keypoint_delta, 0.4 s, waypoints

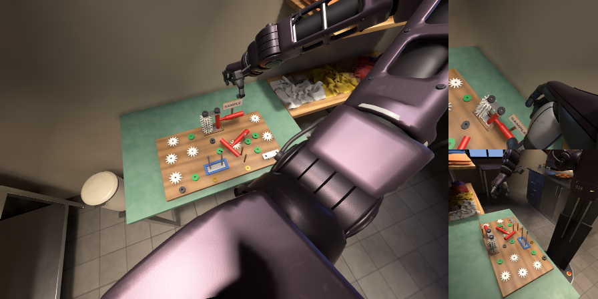R 27 370 419, -6 100 -4, -54 0 84, 34, tips 13 6 96, 13 70 94, 5 36 62, -8 33 56, -18 33 50. Base. Head -39 62. Camera 712, 0 88 47, 100 0 0

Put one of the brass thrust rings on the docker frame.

R551601454449495498481495488t500507494i501493497m500500500r500500500l500500500 B500500500
